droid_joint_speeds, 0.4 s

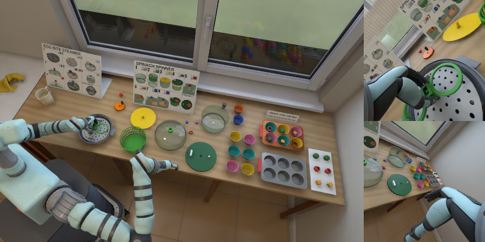R joints 19 83 11 126 105 -129 117, 421 -431 281, 0 0 -100, 77 -64 0, 81, tips 13 -10 103, 18 89 104, 3 90 105. L joints 32 28 -38 121 52 -135 120, 449 143 67, 1 -1 -100, -93 -37 -1, 26, tips 12 -19 104, 18 -57 105, 4 -58 105. Torso joints 226. Base. Camera 144 -679 1354, 44 27 -86, 57 -82 3

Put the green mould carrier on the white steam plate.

[0.00, 0.00, 0.00, 0.00, 0.00, 0.00, 0.00, 0.00, 0.000, 0.000, 0.000, 0.000, 0.000, 0.000, 0.000, 0.000, 0.000, -0.01, 0.03, -0.06, -0.04, -0.09, 0.13, -0.03, 0.87, 0.000, 0.000, 0.000, 0.000, 0.000, 0.000, 0.000, 0.000, 0.000, 0.000, 0.000, 0.000, 0.000]
